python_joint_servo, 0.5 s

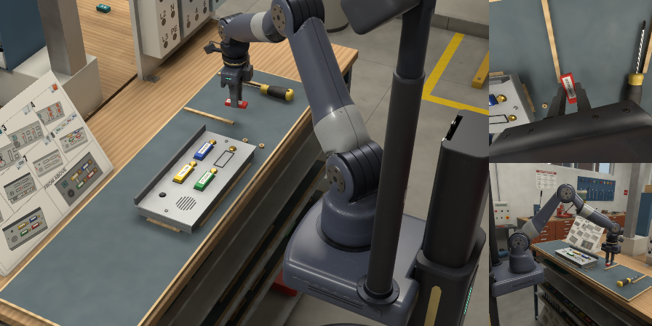R joints 32 48 69 0 63 -42, 517 -283 77, 0 0 -100, 18 -98 0, 21. Torso joints 542. Base. Camera -330 1218 1293, 37 -67 -64, -88 -47 -2
arm.servo_j([0.556, 0.843, 1.205, 0.001, 1.092, -0.733])
arm.gripper.move(0.021)
torso.move(0.542)
base.move(0.000, 0.000, 0.000)

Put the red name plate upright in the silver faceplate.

arm.servo_j([0.437, 0.686, 1.472, -0.001, 0.984, 0.157])
arm.gripper.move(0.000)
